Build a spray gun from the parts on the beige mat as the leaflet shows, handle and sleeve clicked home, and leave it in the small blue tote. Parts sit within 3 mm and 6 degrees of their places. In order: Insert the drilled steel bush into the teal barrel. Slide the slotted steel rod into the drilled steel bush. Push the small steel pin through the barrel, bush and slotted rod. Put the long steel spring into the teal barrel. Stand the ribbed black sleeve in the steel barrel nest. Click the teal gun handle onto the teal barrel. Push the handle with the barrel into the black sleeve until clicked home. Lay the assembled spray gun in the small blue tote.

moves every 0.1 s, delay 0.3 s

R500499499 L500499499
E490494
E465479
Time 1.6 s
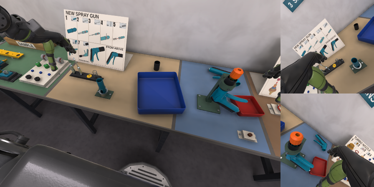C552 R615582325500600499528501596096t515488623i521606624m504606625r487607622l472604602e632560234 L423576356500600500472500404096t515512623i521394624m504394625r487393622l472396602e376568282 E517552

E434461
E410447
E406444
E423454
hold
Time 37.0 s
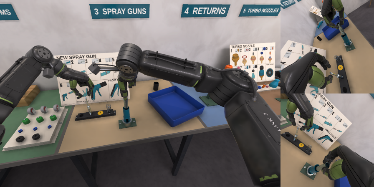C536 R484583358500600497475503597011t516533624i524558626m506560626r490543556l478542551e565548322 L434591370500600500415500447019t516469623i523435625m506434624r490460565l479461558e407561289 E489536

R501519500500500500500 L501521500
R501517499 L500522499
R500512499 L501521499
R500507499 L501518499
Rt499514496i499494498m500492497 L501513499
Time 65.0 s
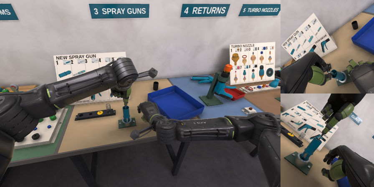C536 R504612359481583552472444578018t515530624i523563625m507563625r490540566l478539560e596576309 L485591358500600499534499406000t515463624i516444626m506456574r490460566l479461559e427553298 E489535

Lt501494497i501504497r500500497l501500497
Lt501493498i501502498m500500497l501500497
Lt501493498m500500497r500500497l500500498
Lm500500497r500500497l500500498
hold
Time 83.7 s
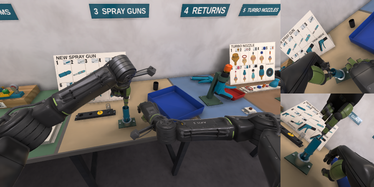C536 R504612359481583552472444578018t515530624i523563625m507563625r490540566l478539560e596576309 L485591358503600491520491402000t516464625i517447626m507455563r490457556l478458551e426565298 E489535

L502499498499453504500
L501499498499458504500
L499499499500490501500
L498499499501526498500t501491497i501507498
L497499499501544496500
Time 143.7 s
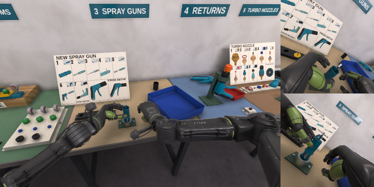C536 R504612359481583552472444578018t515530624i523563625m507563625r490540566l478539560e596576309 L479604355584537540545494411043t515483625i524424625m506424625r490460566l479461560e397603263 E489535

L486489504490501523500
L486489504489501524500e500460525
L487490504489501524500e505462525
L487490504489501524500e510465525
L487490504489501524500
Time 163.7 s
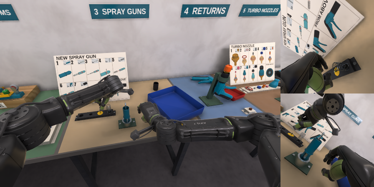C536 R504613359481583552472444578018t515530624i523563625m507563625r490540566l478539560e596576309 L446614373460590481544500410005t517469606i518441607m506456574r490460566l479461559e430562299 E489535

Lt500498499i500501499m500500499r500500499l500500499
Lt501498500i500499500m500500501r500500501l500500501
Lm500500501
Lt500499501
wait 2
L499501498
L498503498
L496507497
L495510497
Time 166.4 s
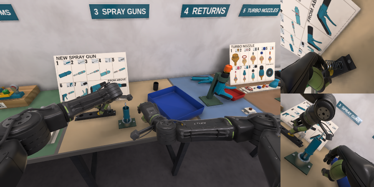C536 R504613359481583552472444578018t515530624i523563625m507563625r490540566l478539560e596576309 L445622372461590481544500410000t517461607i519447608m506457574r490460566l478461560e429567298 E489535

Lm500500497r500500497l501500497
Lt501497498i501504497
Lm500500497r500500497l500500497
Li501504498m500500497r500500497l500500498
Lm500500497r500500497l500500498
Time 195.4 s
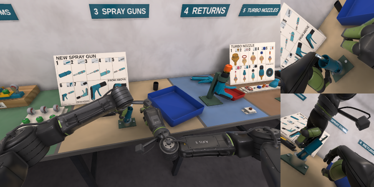C536 R506614360473562574479422558018t515530624i523563625m507563625r490540566l478539560e599586304 L478617356484598492517495402000t518461606i519448608m507455564r490458557l478459552e426577295 E489536

L499499497503489500500
L499499497502492500500
L499499498501495500500
hold
L500499499
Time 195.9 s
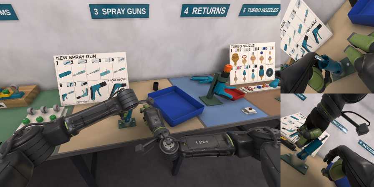C536 R506614360473562574479422558018t515530624i523563625m507563625r490540566l478539560e599586304 L478617356485599494536500407000t518461606i519448608m507455564r490458557l478459552e429578296 E489535

hold
hold
hold
L500499499
L501500500
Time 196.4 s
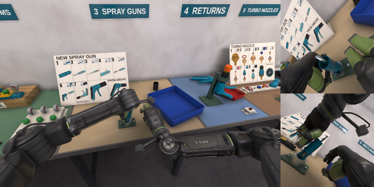C536 R506614360473562574479422558018t515530624i523563625m507563625r490540566l478539560e599586304 L478617356485599494538500407000t518461606i519448608m507455564r490458557l478459552e430578296 E489535

L501500500
hold
L501499499
hold
hold
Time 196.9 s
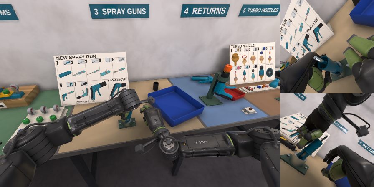C536 R506614360473562574479422558018t515530624i523563625m507563625r490540566l478539560e599586304 L478618356485599494538500407000t518461606i519448608m507455564r490458557l478459552e430578296 E489535

L499499499
hold
L498499498501499499500
L497498498501497499500
L497498497502493500500
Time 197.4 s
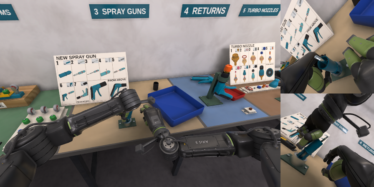C536 R506614360473562574479422558018t515530624i523563625m507563625r490540566l478539560e599586304 L479618356485599494538500407000t518461606i519448608m507455564r490458557l478459552e430578296 E489535

L499499497502490500500
L501500497502489500500
L500499497503489500500e507497502
L500499497503492500500e504492503
L499499498502495500500
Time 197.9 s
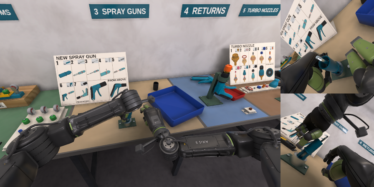C536 R506614360473562574479422558018t515530624i523563625m507563625r490540566l478539560e599586304 L478618355487599495550502413000t518461606i519448608m507455564r490458557l478459552e432579297 E489535

L499499499
L499499499500499500500
hold
hold
L500499499
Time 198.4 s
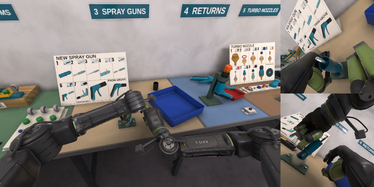C536 R506614360473562574479422558018t515530624i523563625m507563625r490540566l478539560e599586304 L478618355487599497557505418000t518461606i519448608m507455564r490458557l478459552e433577297 E489535

hold
L501499500
hold
L501499500
hold
hold
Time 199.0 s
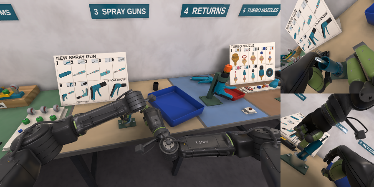C536 R506614360473562574479422558018t515530624i523563625m507563625r490540566l478539560e599586304 L479618355487599496557505418000t518461606i519448608m507455564r490458557l478459552e434577297 E489535

hold
L500499500499502500500
L500499500499503500500
L499499500499506500500t499496498
L499499500498509500500e492494500
L499499501497511500500
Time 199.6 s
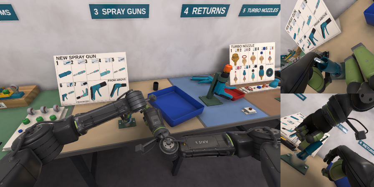C536 R506614360473562574479422558018t515530624i523563625m507563625r490540566l478539560e599586304 L479618355487599496556504417000t518461606i519448608m507455564r490458557l478459552e434577298 E489535

L499499501497511500500
L499499501498511500500
L499499501498511500500
L500499501497511500500
L500499501497511500500
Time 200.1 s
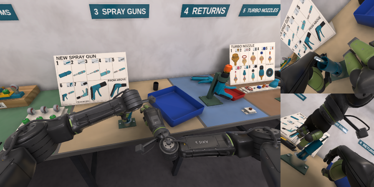C536 R506614360473562574479422558018t515530624i523563625m507563625r490540566l478539560e599586304 L479618356486599494541500409000t518461606i519448608m507455564r490458557l478459552e430575297 E489535

L500499500498511500500
L500499500498510500500
L500499500498508500500
L500499500499505500500
hold
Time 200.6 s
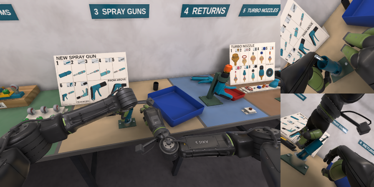C536 R506614360473562574479422558018t515530624i523563625m507563625r490540566l478539560e599586304 L479618357484598493521496402000t517461606i519448608m507455564r490458557l478459552e426574296 E489535

hold
L499500499500501500500
L499500499499503500500
L499499500499505501500
L499499500498507501500
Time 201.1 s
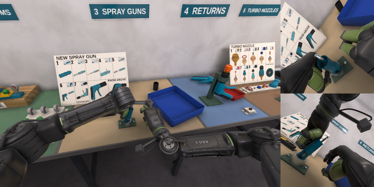C536 R506614360473562574479422558018t515530624i523563625m507563625r490540566l478539560e599586304 L479618357484598492515495401000t517461606i519448608m507455564r490458557l478459552e426574296 E489535

L499499500498509500500
L499499500498509500500
L499499500498509500500
L499499500498508500500
L499499500499506500500
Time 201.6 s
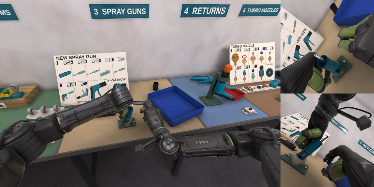C536 R506614360473562574479422558018t515530624i523563625m507563625r490540566l478539560e599586304 L479618357482598492503492400000t517461606i519448608m507455564r490458557l478459552e424574296 E489535

L499499500499504500500
hold
hold
hold
L500500499501498500500
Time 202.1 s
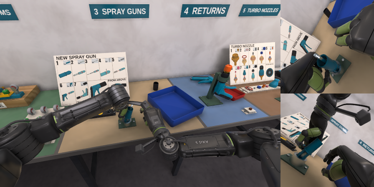C536 R506614360473562574479422558018t515530624i523563625m507563625r490540566l478539560e599586304 L478618358481598491491489401000t517461606i519448608m507455564r490458557l478459552e423574295 E489535

L500500498501497500500
L500499498501495500500t502496498
L501499498502494500500
L501499498502495500500
L501500498501496500500
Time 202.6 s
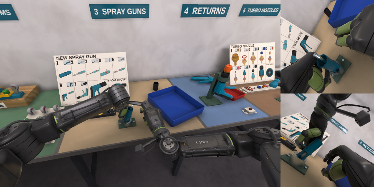C536 R506614360473562574479422558018t515530624i523563625m507563625r490540566l478539560e599586304 L479618358481598491494490401000t517461606i519448608m507455564r490458557l478459552e423574295 E489535

hold
hold
L500499499
hold
hold
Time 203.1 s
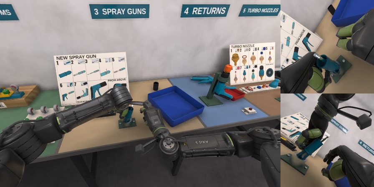C536 R506614360473562574479422558018t515530624i523563625m507563625r490540566l478539560e599586304 L479618357482598491502492400000t518461606i519448608m507455564r490458557l478459552e424574296 E489535

hold
L501499499
hold
L501500499
L501500499
hold
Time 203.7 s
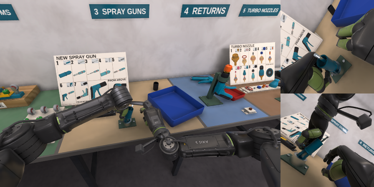C536 R506614360473562574479422558018t515530624i523563625m507563625r490540566l478539560e599586304 L479618357482598491502492400000t518461606i519448608m507455564r490458557l478459552e424574296 E489535

hold
L500499499501498500500
L499499498501495500500e501497501
L498499498501494500500
L498499498501495500500
